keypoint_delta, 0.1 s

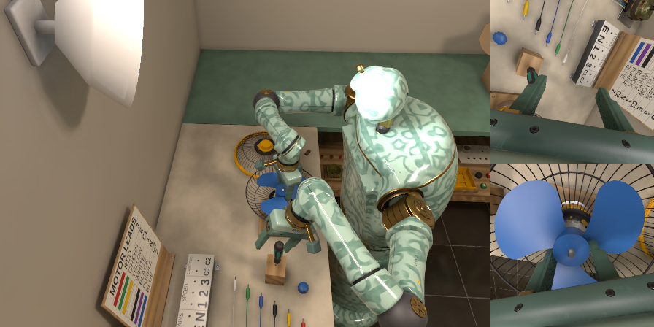R 110 992 762, -1 100 0, -37 0 93, 47. L 57 880 495, -42 91 -7, -90 -42 -11, 72. Base. Camera 1964, -1 75 66, 100 2 0

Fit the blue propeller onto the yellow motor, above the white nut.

R500502499497500510505500492 L500500500
